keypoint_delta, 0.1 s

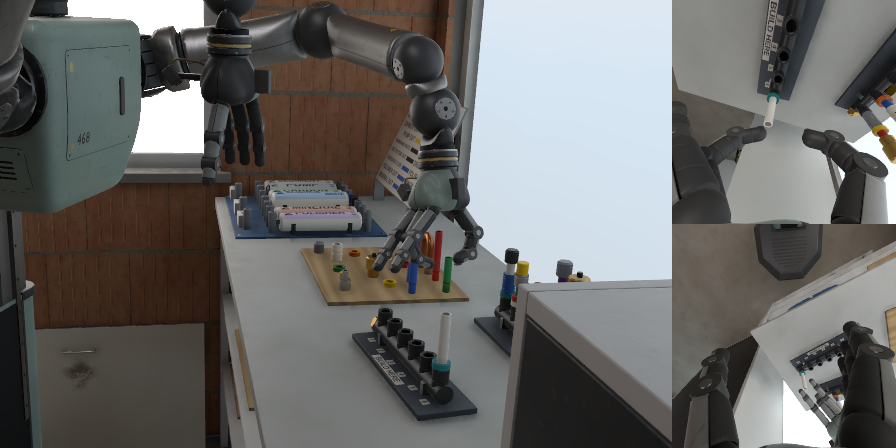R -140 212 1057, 0 100 0, 20 0 98, 126, tips 0 -75 145, 23 74 147, 0 74 147, -23 74 147. L 179 367 1110, 10 97 -24, 88 2 47, 37, tips 0 28 129, 23 -102 130, 0 -26 131, -23 -102 130. Base. Camera 573, 1 27 96, 100 -4 0

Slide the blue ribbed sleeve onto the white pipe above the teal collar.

R500500501501500499501500499 L499494545505501514508500493t500500500i500500500m500499500r500500500 B500500500
